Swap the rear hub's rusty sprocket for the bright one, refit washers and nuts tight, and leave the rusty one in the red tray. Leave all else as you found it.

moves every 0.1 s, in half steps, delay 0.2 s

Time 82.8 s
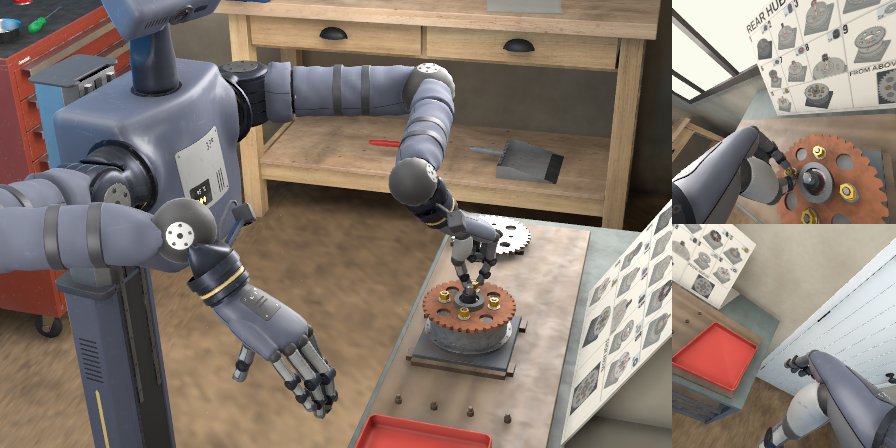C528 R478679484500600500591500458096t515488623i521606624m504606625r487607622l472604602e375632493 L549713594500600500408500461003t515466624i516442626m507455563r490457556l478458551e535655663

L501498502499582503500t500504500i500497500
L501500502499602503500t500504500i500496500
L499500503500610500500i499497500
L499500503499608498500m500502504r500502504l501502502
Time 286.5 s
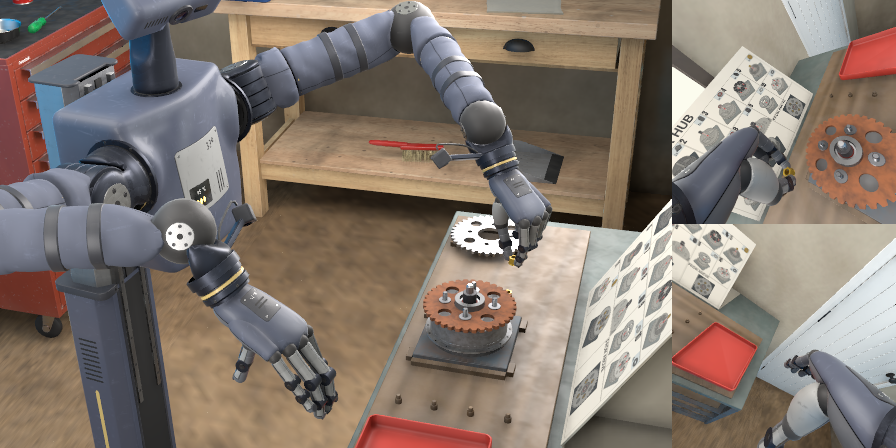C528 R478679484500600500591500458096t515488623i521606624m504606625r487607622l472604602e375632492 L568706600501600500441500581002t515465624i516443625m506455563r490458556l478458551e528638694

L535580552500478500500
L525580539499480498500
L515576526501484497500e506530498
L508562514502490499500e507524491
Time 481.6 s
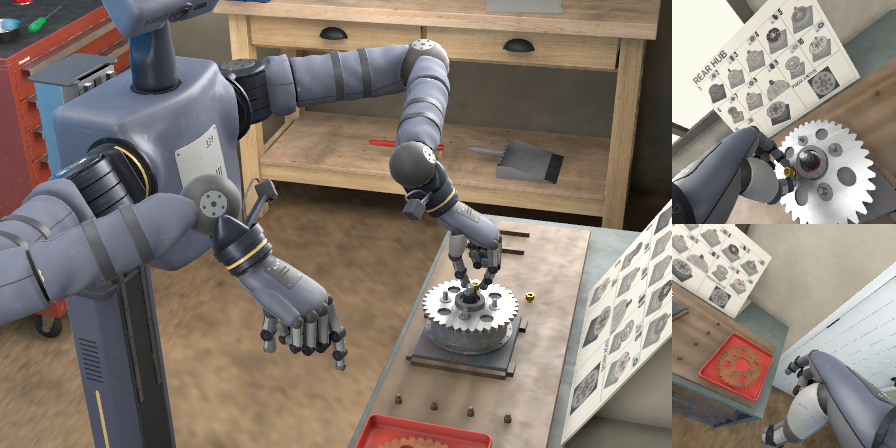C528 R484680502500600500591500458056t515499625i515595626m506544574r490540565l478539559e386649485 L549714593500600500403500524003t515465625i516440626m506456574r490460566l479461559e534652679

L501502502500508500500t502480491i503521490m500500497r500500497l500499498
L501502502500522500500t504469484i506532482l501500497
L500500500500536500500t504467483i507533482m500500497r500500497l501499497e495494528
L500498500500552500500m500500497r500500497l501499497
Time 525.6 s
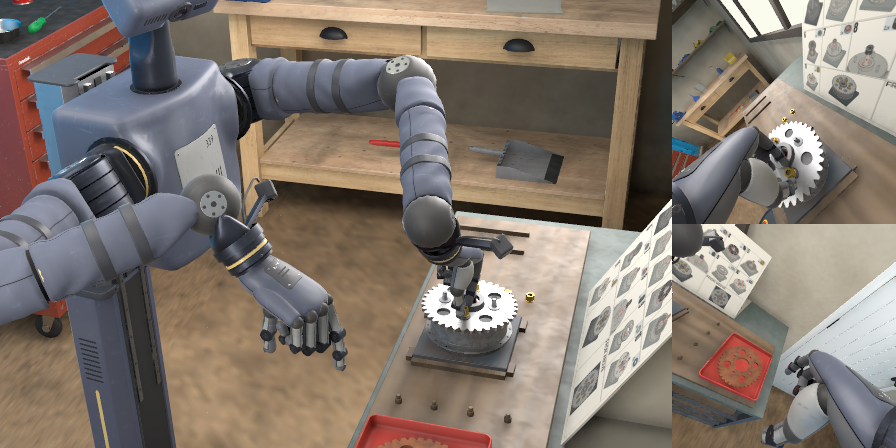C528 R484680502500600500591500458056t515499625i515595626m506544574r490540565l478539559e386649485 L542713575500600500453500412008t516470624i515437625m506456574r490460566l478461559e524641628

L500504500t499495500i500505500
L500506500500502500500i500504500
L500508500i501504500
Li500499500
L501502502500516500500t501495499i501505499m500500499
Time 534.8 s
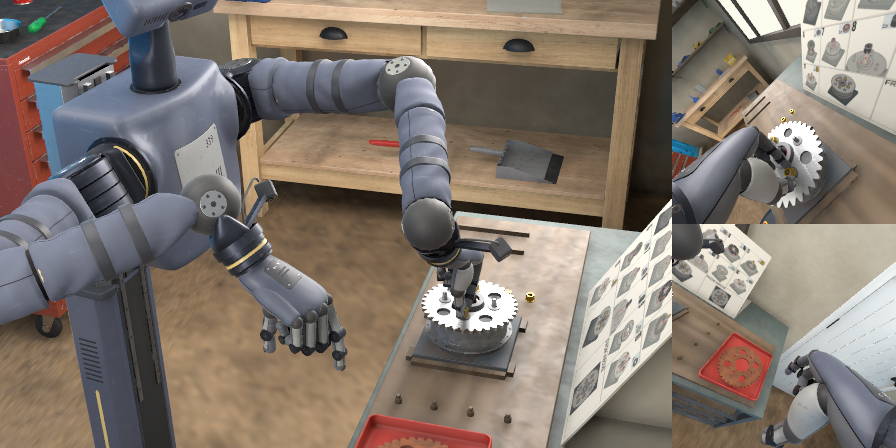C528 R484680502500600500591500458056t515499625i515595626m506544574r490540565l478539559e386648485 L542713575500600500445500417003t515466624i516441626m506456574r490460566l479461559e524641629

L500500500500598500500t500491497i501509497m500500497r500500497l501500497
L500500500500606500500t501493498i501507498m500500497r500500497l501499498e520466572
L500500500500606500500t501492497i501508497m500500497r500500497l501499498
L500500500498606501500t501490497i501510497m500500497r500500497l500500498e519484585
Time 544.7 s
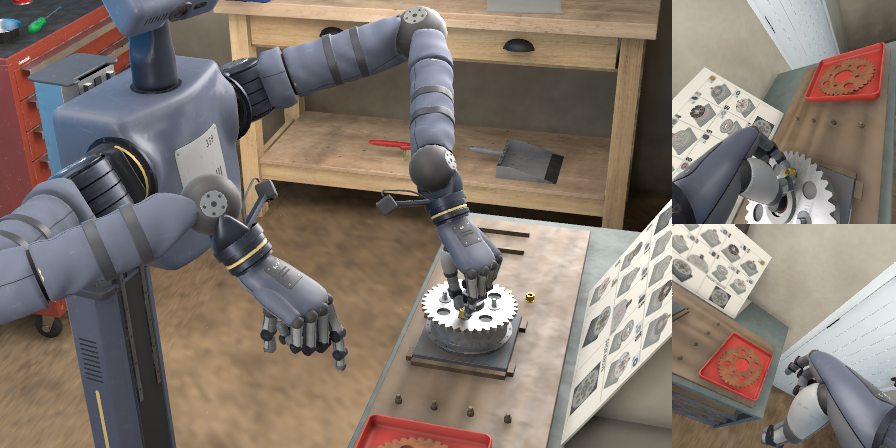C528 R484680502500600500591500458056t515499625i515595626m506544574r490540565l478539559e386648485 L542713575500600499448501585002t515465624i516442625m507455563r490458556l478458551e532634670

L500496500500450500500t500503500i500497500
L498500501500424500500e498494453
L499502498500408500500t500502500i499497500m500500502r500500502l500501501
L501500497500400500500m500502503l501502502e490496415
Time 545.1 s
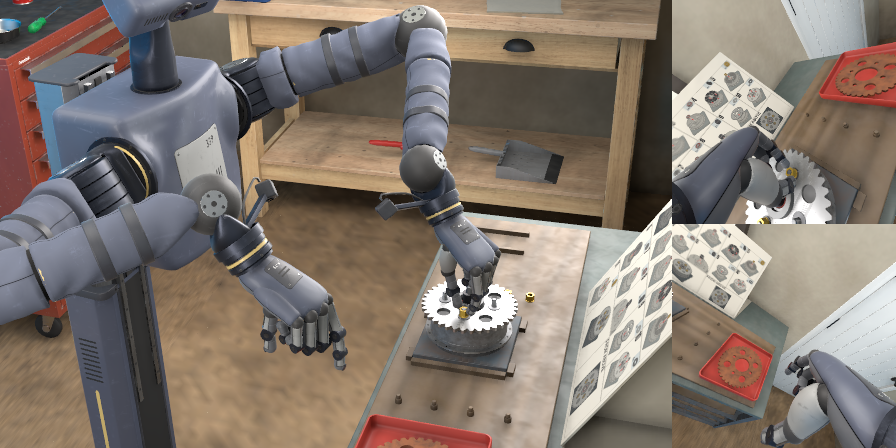C528 R484680502500600500591500458056t515499625i515595626m506544574r490540565l478539559e386648485 L542713575499600500422500562006t515468624i516438625m507455563r490459557l478458551e532632665

L499500498502398499500t500502500m500503505r499499504l501502503
L500500500502398499500i500499500m500501506r500500504l501501505e481506408
L498500501502398499500
L498500501502398499500r500500502l500500503
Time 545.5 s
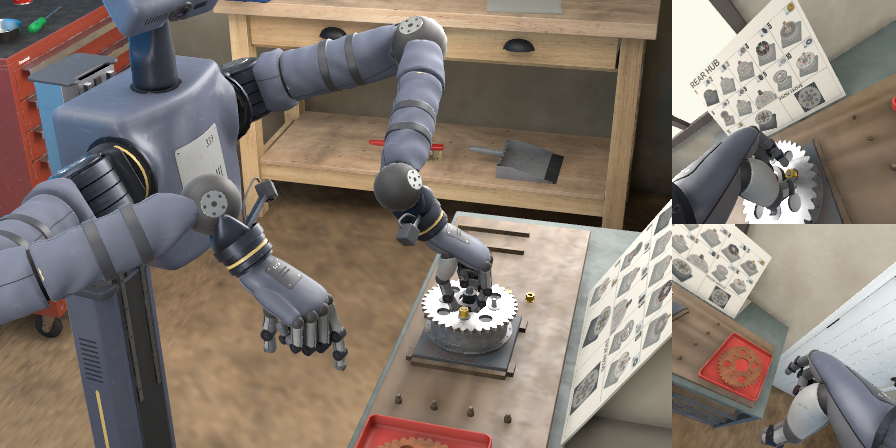C528 R484680502500600500591500458056t515499625i515595626m506544574r490540565l478539559e386649485 L543713575500600499402500482008t515470624i515436625m507458569r490459562l479461556e529633647

L498500501501400502500m499500502r500500502l500500502e480528428
L498502501501414502500m499500502l500500502
L500500500502430499500m500500502r500500502
L498502501502450499500m500500502
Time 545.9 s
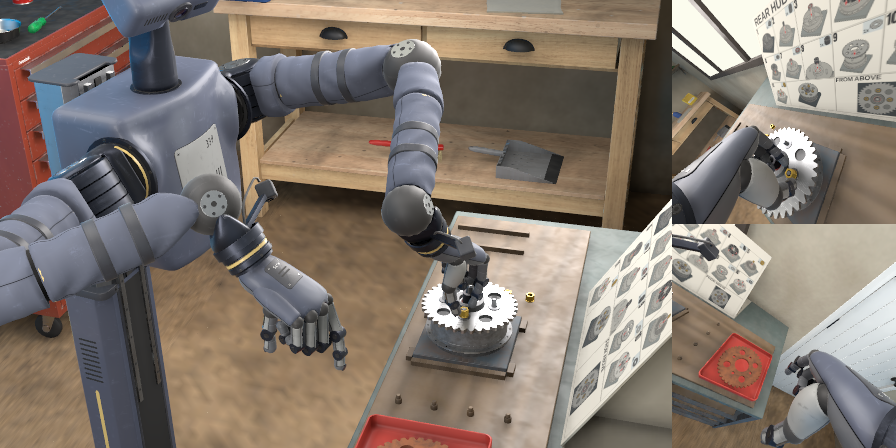C528 R484680502500600500591500458056t515499625i515595626m506544574r490540565l478539559e386648485 L542713575500600499435500424009t515470624i515436625m506457572r490459564l479461559e525638632

L498502501501468502500m500499502r500501501
L500502500501484502500t500500501r500501501
hold
Li499499501
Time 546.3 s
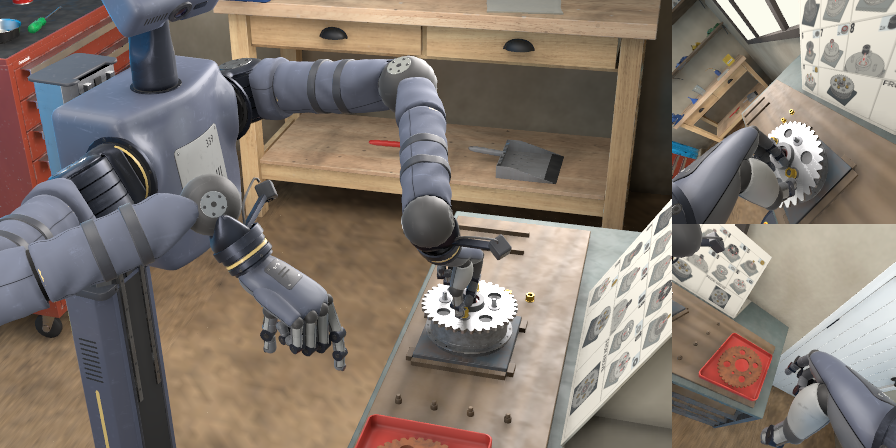C528 R484680502500600500591500458056t515499625i515595626m506544574r490540565l478539559e386648485 L542713575500600500453500412009t515470624i516437625m506457574r490460565l479461559e524642628

hold
Lt500495500i500502501
L501504502t500494500i500505500
L501508502498502501500t500494500i501506500
Lt500494500i501506500
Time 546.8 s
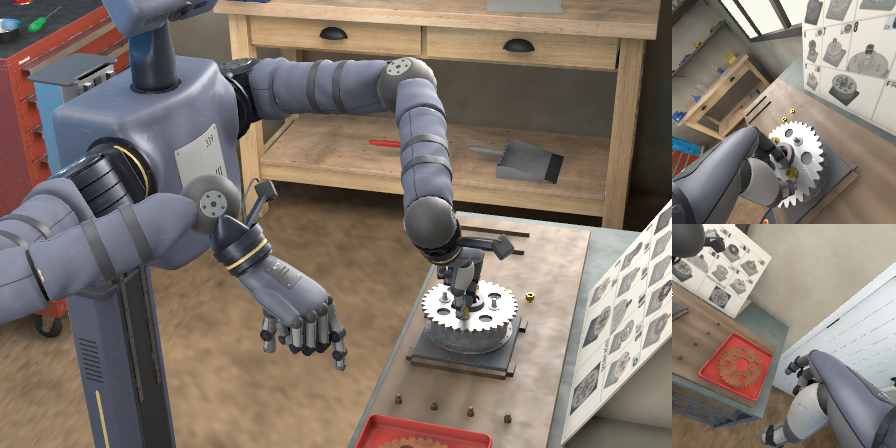C528 R484680502500600500591500458056t515499625i515595626m506544574r490540565l478539559e386648485 L542713575500600500453500412006t515468625i515438626m506456574r490460566l479461559e524642628

L500502500500506500500t500495499i500504499
L500502500500528500500t501490496i501508496m500500498r500500498l500500498
L500502500500554500500t501485494i502514494m500500497r500500497e509478527
L500502500500580500500m500500497l501500497
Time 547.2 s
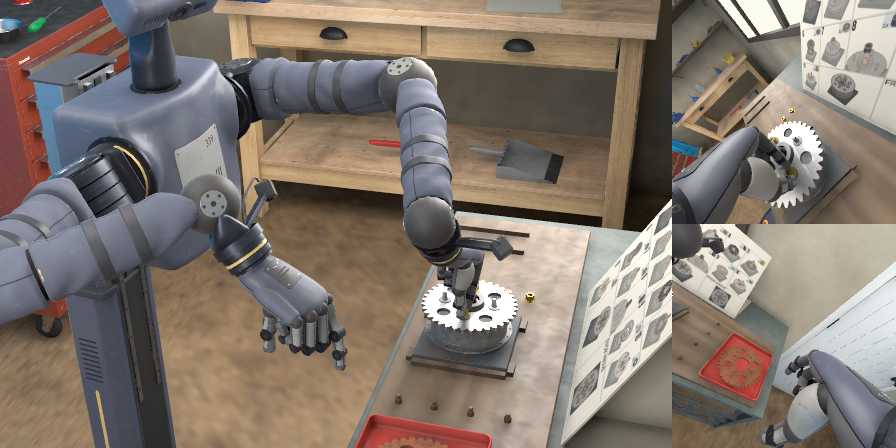C528 R484680502500600500591500458056t515499625i515595626m506544574r490540565l478539559e386648485 L542713575500600500449500414002t515465625i516441626m506456574r490460566l479461559e524642629

L501500502500598500500t501485495m500500497r500500497e517462560
L501500502498604501500m500500497r500500497l501499498
L501500502498606501500m500500497l501499498e520472583
L500500500500606500500m500500497r500500497l500500498
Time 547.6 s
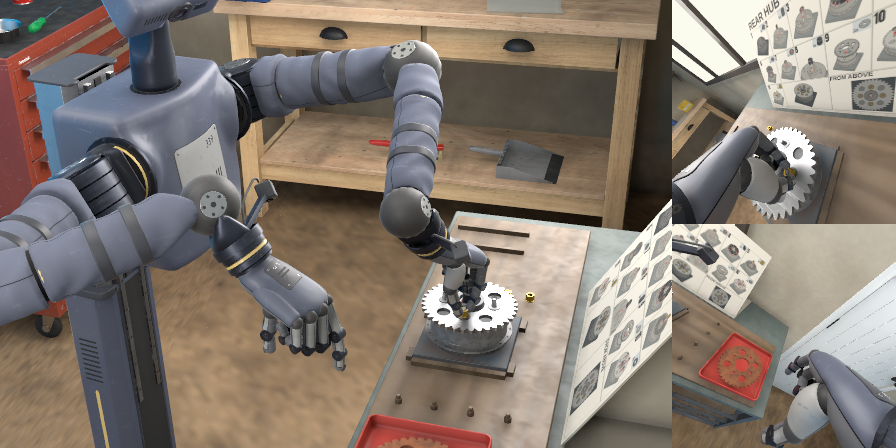C528 R483680502500600500591500458056t515499625i515595626m506544574r490540565l478539559e386649485 L542714575500600500405500470001t515465624i516442625m506456570r490460562l479460556e528635641

L500500500500606500500m500500497l500500498e517492591
L501500502498608501500
L501500502498604501500m500500497r500499498l500499498e509502587
L501500502498588501500
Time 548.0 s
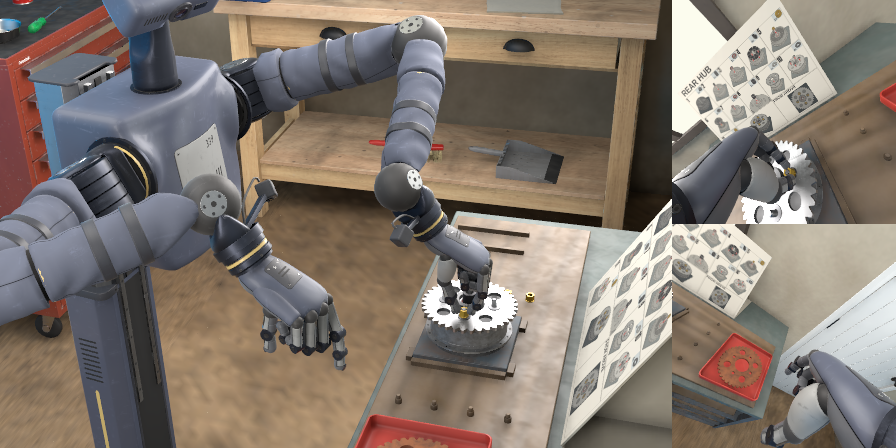C528 R484680502500600500591500458056t515499625i515595626m506544574r490540565l478539559e386649485 L542714575500600501408499539001t515464624i516442625m506456567r490460559l479460553e531633660

L501500502497566499500
L502500499497536499500t502486495m500499498r499499499l500499499
L502500499498512501500
hold
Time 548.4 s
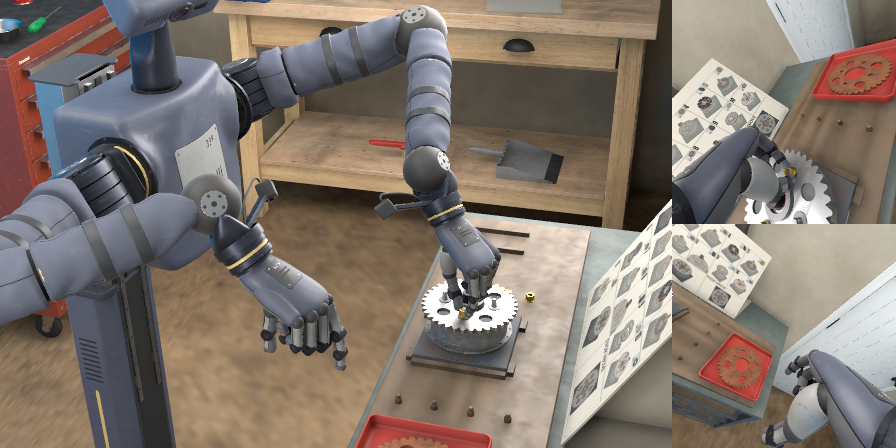C528 R484680502500600500591500458056t515499625i515595626m506544574r490540565l478539559e386649485 L542714575501600500447501585001t515464624i516442625m506455564r490459557l479459552e532633670

Lr500499499
Lt501489497i502511497
L500496500t500496499i500504499
L500494500500496500500t500501500i500499500r500501501
L500496500501476502500t500502500i500498500e497488488
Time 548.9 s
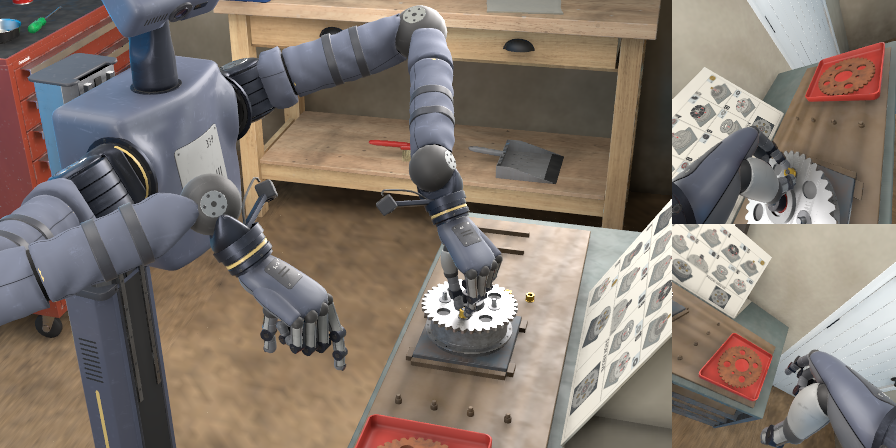C528 R484680502500600500591500458056t515499625i515595626m506544574r490540565l478539559e386649485 L542713575500600499447501585002t515465624i516442626m506455563r490458556l478458551e532633670

L500496500501450502500t500503500i499497500
L500498500502426499500t500503500i499496500
L500500500502408499500t500503500m500500501r500500501l500500501e495496431
L500502500500400500500m500502504r500500502l500502504
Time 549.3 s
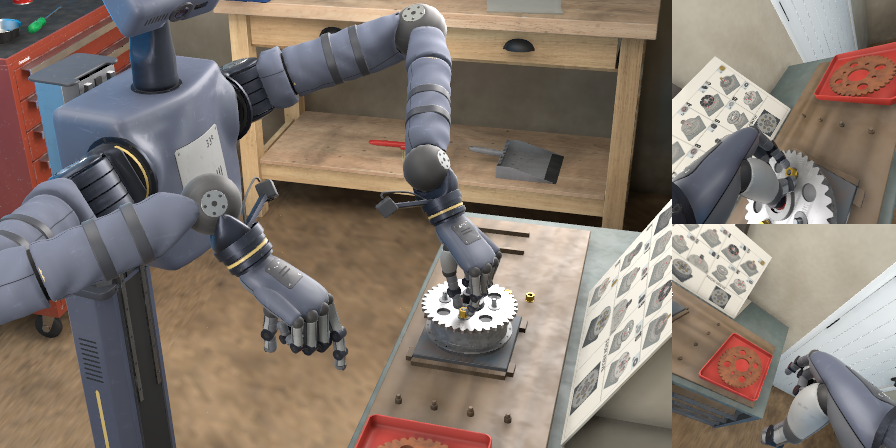C528 R484680502500600500591500458056t515499625i515595626m506544574r490540565l478539559e386649485 L542713575500600500422500563007t515468625i515438626m506455563r490459557l478458551e532632665

L499500498500398500500m500503506r500499504l500501503e485500409
L500500500502398499500t500501500m500501505r500500504l501502505
L500500500502398499500m500500503l501501504
L498502501503398501500m500500502r500500502l501501504e479524420
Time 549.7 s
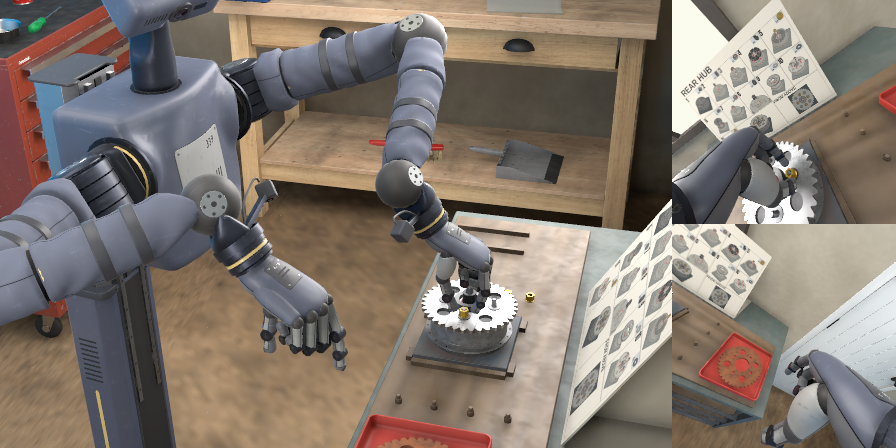C528 R484680502500600500591500458056t515499625i515595626m506544574r490540565l478539559e386648485 L543713575500600499400500492008t515470625i515436626m507457568r490458561l478460555e529633647

L498500501503400501500m500500502r500500502l500500502
L497500499502412499500m500500502r500500502l500500502
L498502501500428500500m500500502r500500502
L498502501501450502500m500500502e488514472
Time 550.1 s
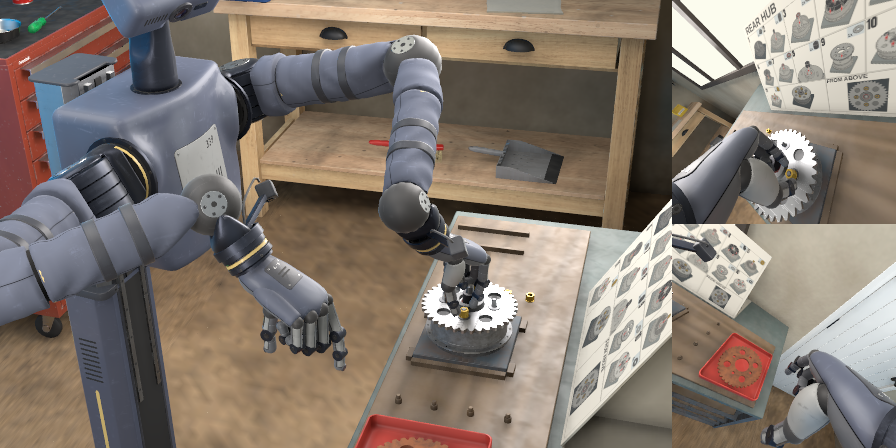C528 R484680502500600500591500458056t515499625i515595626m506544574r490540565l478539559e386649485 L543713575500600500426500433009t515470625i515436626m507457570r490459563l479461559e525639632

L501502502501468502500m500500502r500501501
Lm500500502r500501501
L498502501500496500500i500498500m499499502
hold
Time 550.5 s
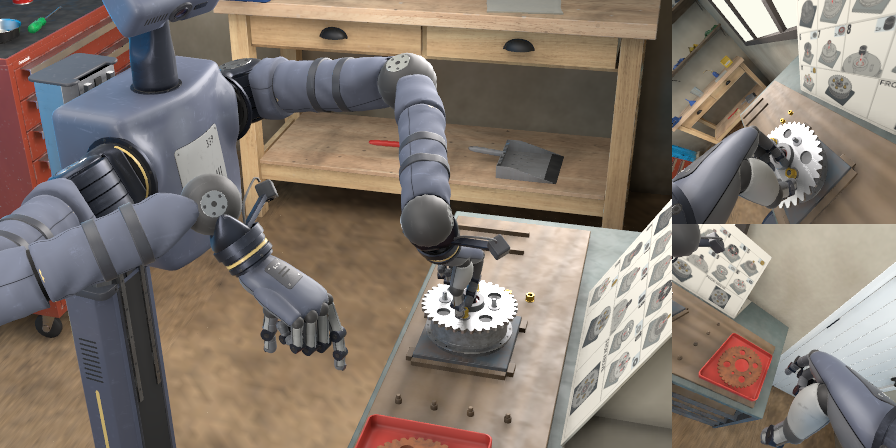C528 R484680502500600500591500458056t515499625i515595626m506544574r490540565l478539559e386649485 L542713575500600500452500412008t515470625i515438625m507457572r490459565l479461560e524641628

Li500497500
Lt500495500i500502501
L501504502t500494500i500503501
L501506502i500504501
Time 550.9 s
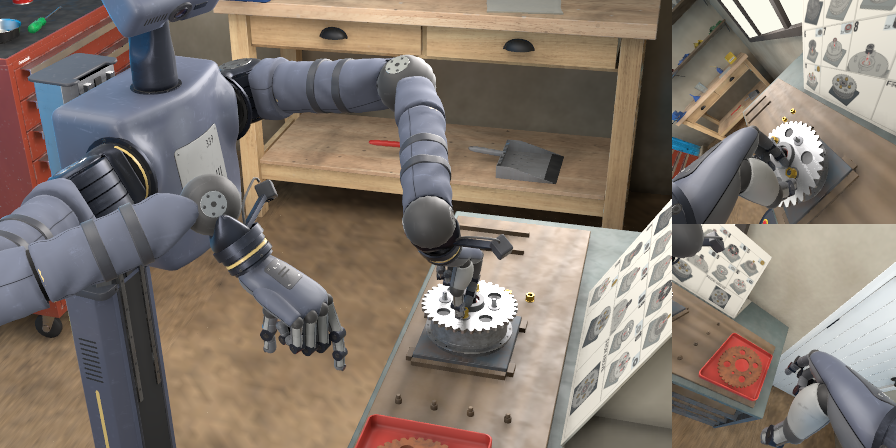C528 R484680502500600500591500458056t515499625i515595626m506544574r490540565l478539559e386649485 L542713575500600500453500412006t515468625i516438626m506456574r490460565l479461560e523641628

L503504501500502500500t500495500i500506500
L502504499500506500500t500496499i500504499
L500504500500528500500t501491497i501508497m500500498r500500498l500500498
L500502500498554501500t502486494i503513494m500500497r500500497l501500497
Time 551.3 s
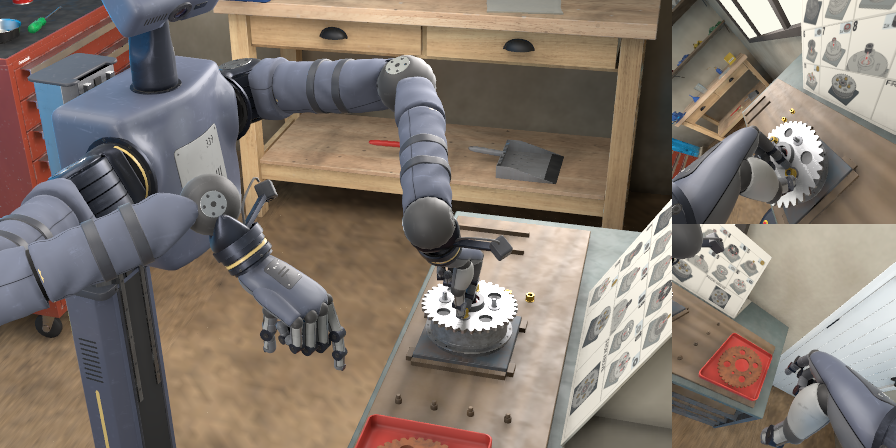C528 R484680502500600500591499458056t515499625i515595626m506544574r490540565l478539559e386649485 L542713575500600500451500413002t515466625i516441626m506456574r490460565l479461560e524641628

L502502499498580501500t502486495i503514494
L502502499500598500500t501489496i502512495m500500497r500500497l501499497e518468558
L500500500500606500500t502490497i501510497m500500497r500500497
L500500500500606500500t502489496i501511496m501500497l500500498e519472581
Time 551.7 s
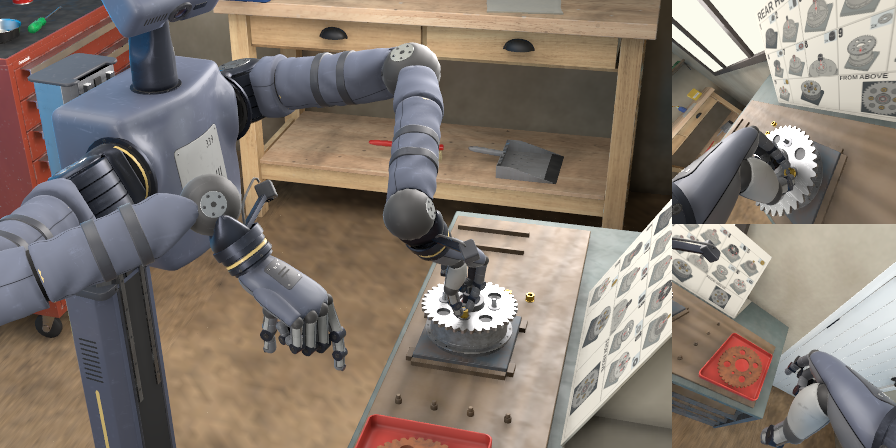C528 R484680502500600500591499458056t515499625i515595626m506544574r490540565l478539559e386649485 L542713575500600500408500461001t514465624i516442625m506456571r490460562l479460556e527636637

L500500500500606500500t502487496i502513496m500500497r500500497l500500498
L500500500500606500500i502514495m500500497l500500498e517490593
L500500500498606501500m500500497r500499497l500499498
L500500500498604501500m500500497l500499498e508502586
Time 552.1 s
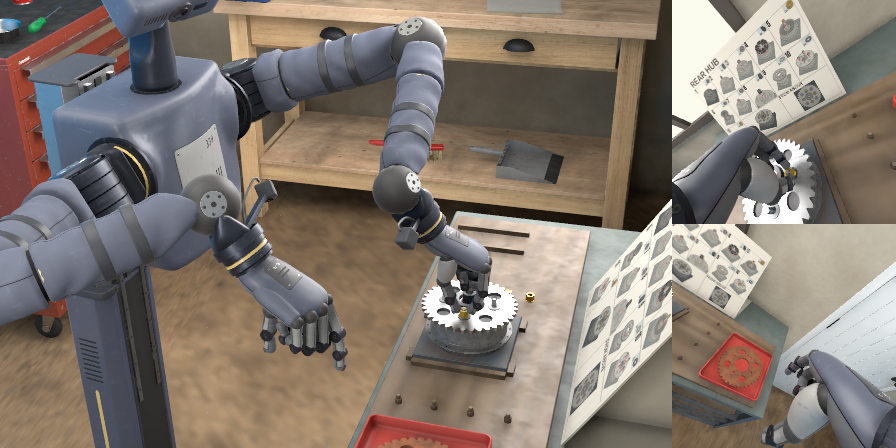C528 R484680502500600500591500458056t515499625i515595626m506544574r490540565l478539559e386648485 L542713575500600501405500530001t515465624i516442625m506456567r490460559l479460554e531632655

L500502500498588501500t502486496i502513495m500500497
L500500500498566501500r499499499l500499498
L500500500498536501500m500499498
Lt502489496i502512496r499499499
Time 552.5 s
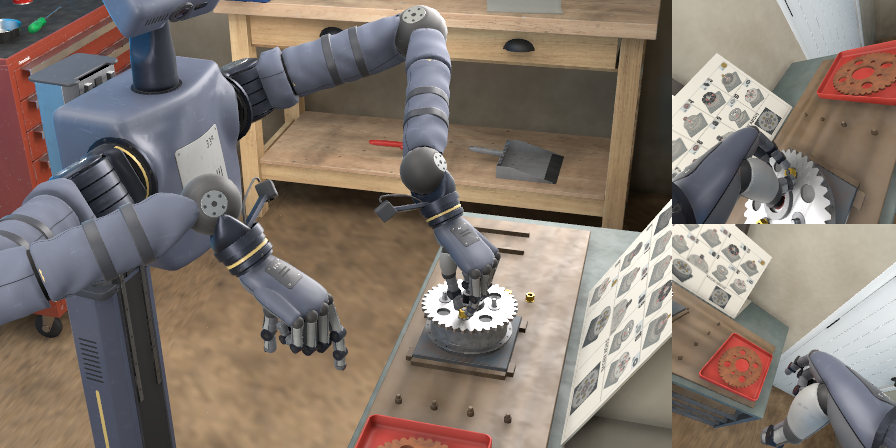C528 R484680502500600500591500458056t515499625i515595626m506544574r490540565l478539559e386649485 L542713575500600500445500584001t515464624i516442625m506456564r490459557l478459551e532633669

L500500500500502500500t501493498i501507498r500498499
Lt501495498i501506498r500499500l500500501
Lm500501501r500500501
Lm500501502
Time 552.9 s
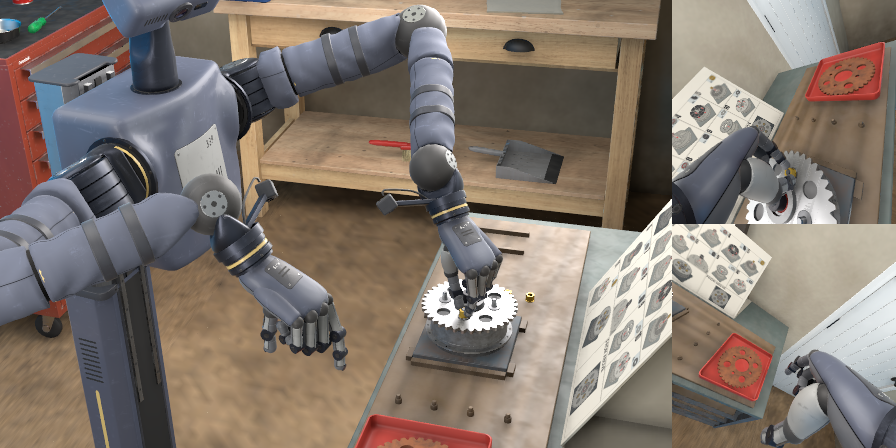C528 R484680502500600500591500458056t515499625i515595626m506544574r490540565l478539559e386649485 L542713575500600500448500585002t515465624i516441625m506455563r490457556l478458551e532633670

Li501506498r500500501
hold
Lt501496499i501504499
L500496500t500499500i500501500e498492501
L500494500500492500500t500501500i500499500m500500499e498490494
L500496500500470500500t500503500i500498500e499494487
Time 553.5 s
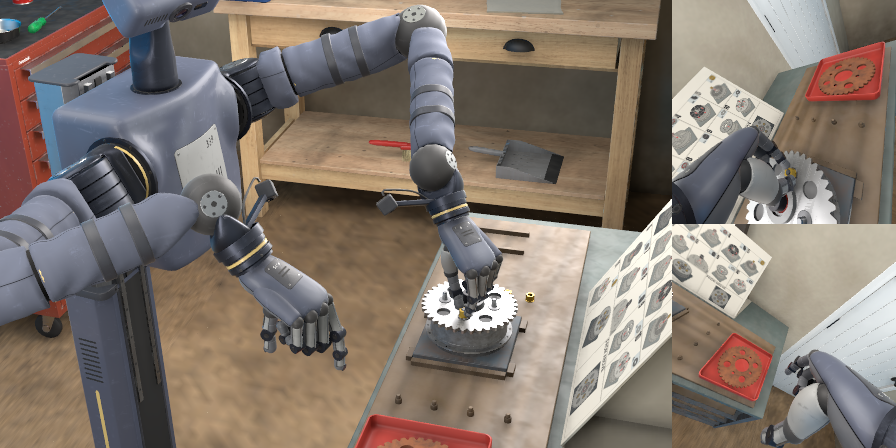C528 R484680502500600500591500458056t515499625i515595626m506544574r490540565l478539559e386649485 L542713575500600500447500585002t515466624i516441625m506456565r490458557l478458552e532633670

L498498501500446500500t500504500i499497500
L498500501500422500500t500503500i499497500e497498447
L500500500500406500500i499497500m500500501
L501500497500400500500m500501505r500500502l501502504e489498411
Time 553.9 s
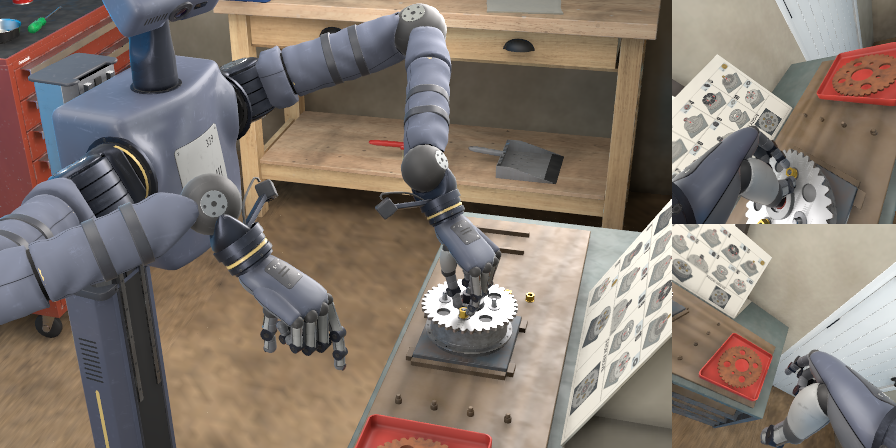C528 R484680502500600500591500458056t515499625i515595626m506544574r490540565l478539559e386648485 L542713575500600500420500560007t515469624i515438626m506456564r490458557l478458552e531632664

L499500498502398499500t500501500m500501504r500502506l500501503
L500500500502398499500m500500503l501502505e481508408
L500500500502398499500m500501504r500500503l501501504
L498500501503398501500r500500502l501501504
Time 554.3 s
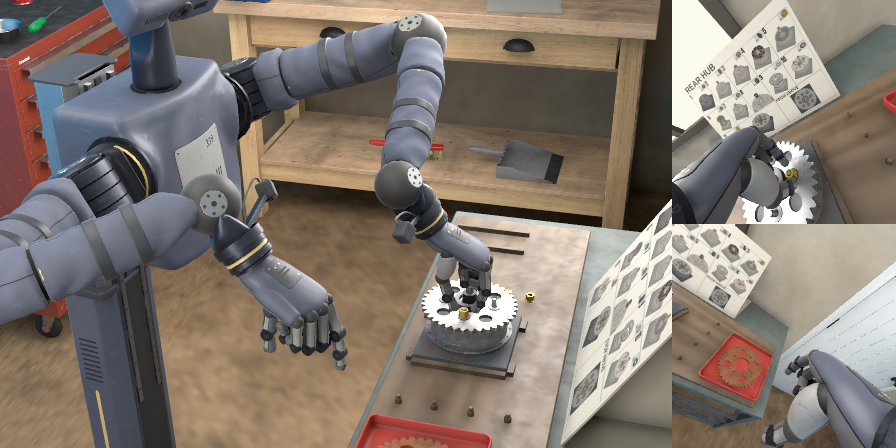C528 R484680502500600500591500458056t515499625i515595626m506544574r490540565l478539559e386648485 L542713575500600499401500488009t515470624i515436626m507457568r490459562l478460555e529632646

L498502501501402502500m500501504r500500502l500500502e480528432
L498502501501416502500r500501503
L498500501502432499500m500499502l500500501
L498500501502454499500i500499500
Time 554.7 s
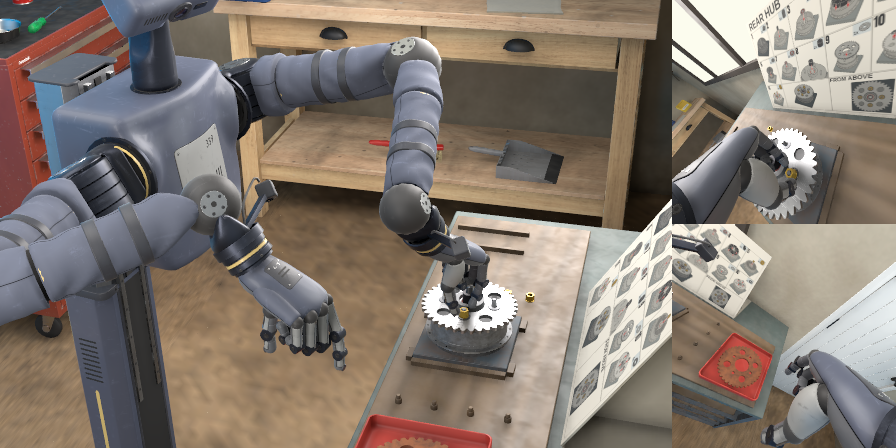C528 R484680502500600500591500458056t515499625i515595626m506544574r490540565l478539559e386648485 L542713575500600499433499426008t515470624i515437625m507458572r490459565l479461559e525638632

L501502502500472500500
L501502502m499499501
hold
L500500500501500502500i499498500
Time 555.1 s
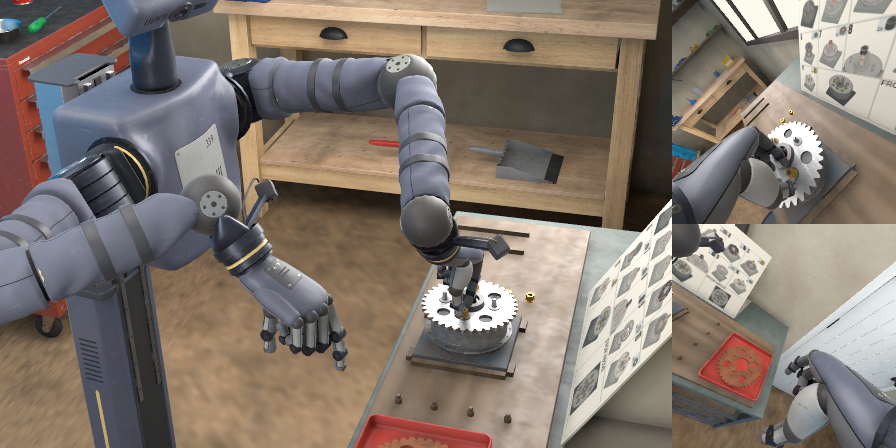C528 R484680502500600500591500458056t515499625i515595626m506544574r490540565l478539559e386648485 L542713575501600500452500412008t515470624i516437625m507457573r490460566l479461560e524641628

hold
hold
L501504502t500496500i500503500
L501506502
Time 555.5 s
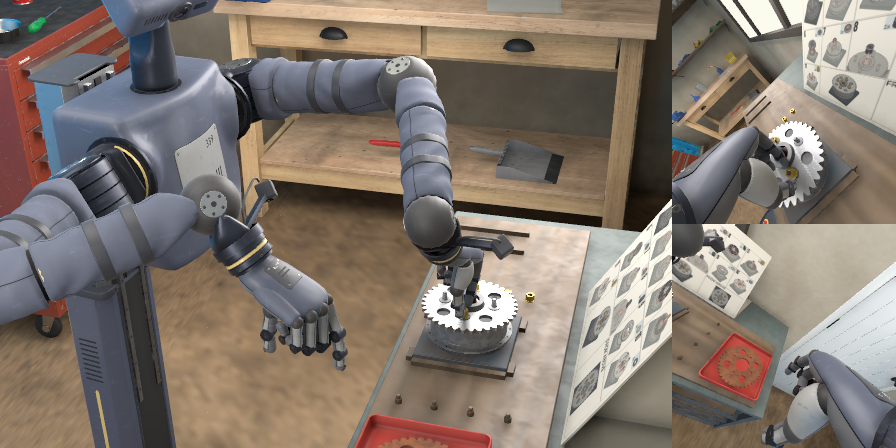C528 R484680502500600500591500458056t515499625i515595626m506544574r490540565l478539559e386648485 L542713575500600500453500412009t515470624i515436625m506457574r490460566l479461560e524642628

L500506500500502500500t500496500
L500504500500506500500t500496501i500503501
L500502500500528500500t500496500i500501501
L501502502497552499500t500500499i500499500e509474527
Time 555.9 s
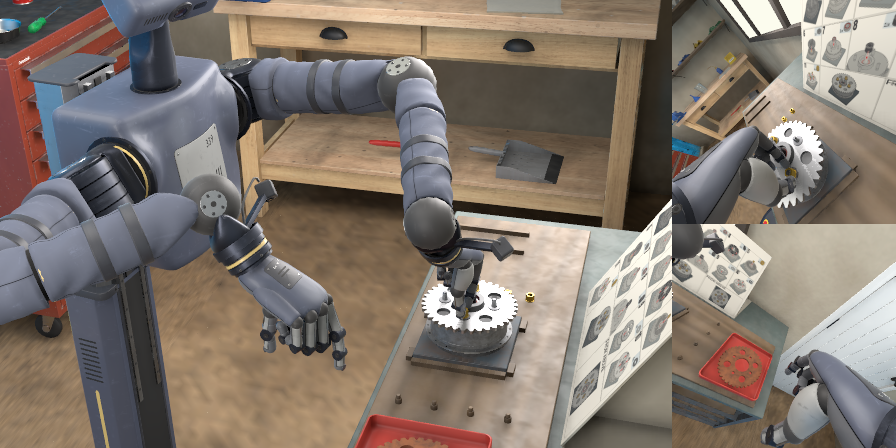C528 R484680502500600500591500458056t515499625i515595626m506544574r490540565l478539559e386648485 L542713575500600500452500413003t515467624i516440625m506457574r490460566l479461560e524642628

L501502502497578499500t501495498i501504498m500500499r500500499l500500499
L501502502500598500500t501490496i502510496m500500497r500500497l501500497
L500500500500606500500t501486495i502513495e520468572
L500498500500608500500t501487496i502512496m500500497r500500497l501499497
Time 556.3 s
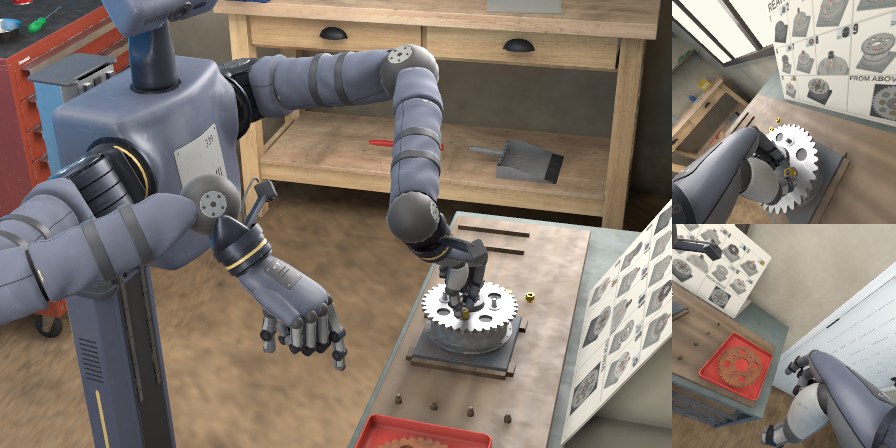C528 R484680502500600500591500458056t515499625i515595626m506544574r490540565l478539559e386648485 L542714575500600500413500451002t515465624i516441625m506456573r490460565l479461559e527636637

L500498500500608500500m500500497r500500497l501499497e519480590
L501498502498606501500m500500497
L501498502498606501500m500500497r500500497l500500498e513498592
L500500500498604501500m500500497r500500497l500500498
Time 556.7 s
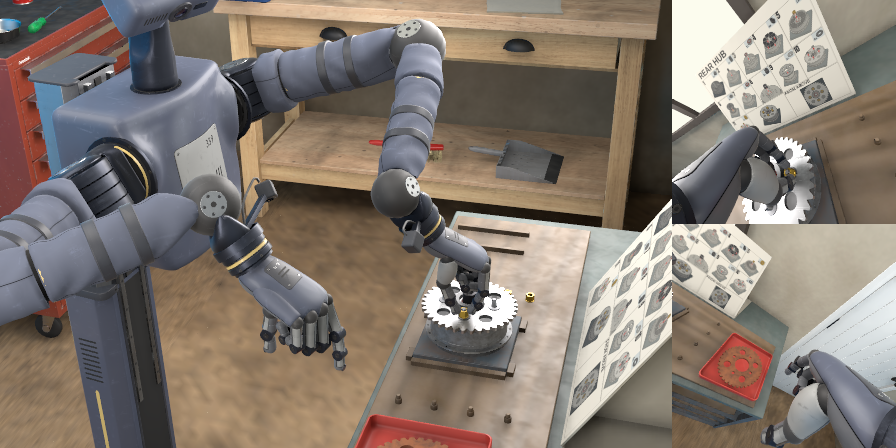C528 R484680502500600500591500458056t515499625i515595626m506544574r490540565l478539559e386649485 L542714575500600500405500530001t515465624i516441625m506456569r490460561l479460555e531632655

L500498500498588501500
L502498499497566499500m500500497r500499497l500499498e501500539
L502498499497536499500
L502498499498512501500m500500497
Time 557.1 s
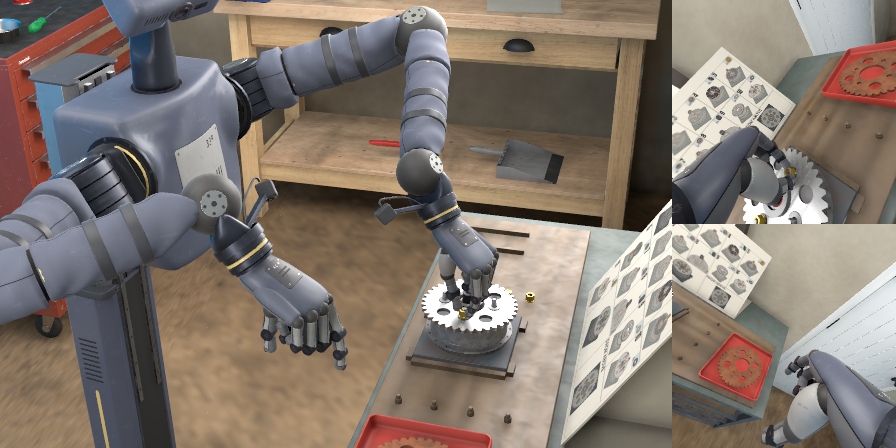C528 R484680502500600500591500458056t515499625i515595626m506544574r490540565l478539559e386648485 L542714575500600500443500582001t515464624i516441625m506456566r490460558l479460553e532632669

Lt501492498i501508497m500499498r499499499l500499499
Lt500496499i500504499
Lr500498500
Lm500500501r500499501l500500501
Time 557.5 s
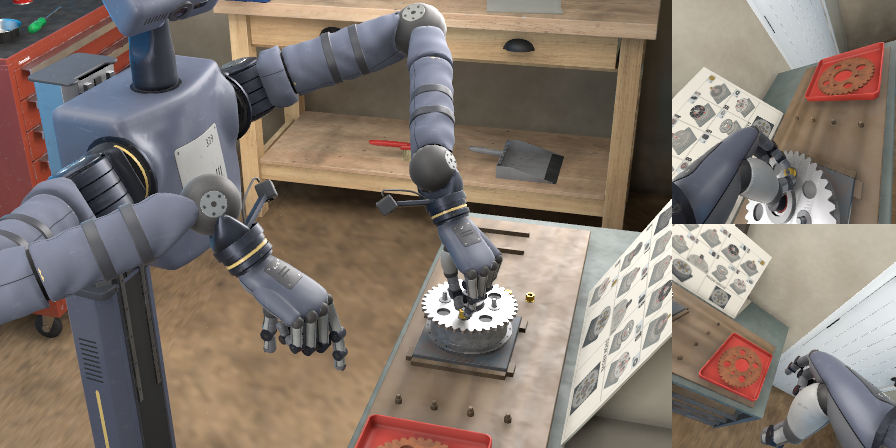C528 R484680502500600500591500458056t515499625i515595626m506544574r490540565l478539559e386648485 L542714575500600499448501585003t515465624i516441625m506455563r490458557l478458551e532632670

L500498500t500497499i500502499
L500494500t500499500i500501500m500501500r500501500l500501500
L500494500500488500500t500501500i500499500m500500499l500500499
L500496500502464499500t500503500i500497500
L498500501503440501500e498496464
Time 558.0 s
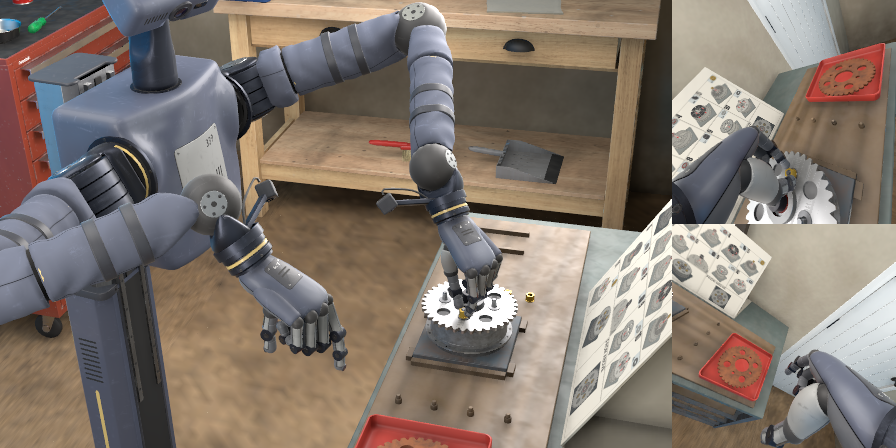C528 R484680502500600500591500458056t515499625i515595626m506544574r490540565l478539559e386648485 L542713575500600499444501583003t515466624i516441625m506456563r490458557l478459552e531632669

L497500499500420500500t500504500m500500502r500500501l501500501
L499500498500406500500i499498500r500502503l500500501e493496427
L500502500500402500500m500501507r500501506l501502505
L500500500502410499500m500501504l500501503e485500417
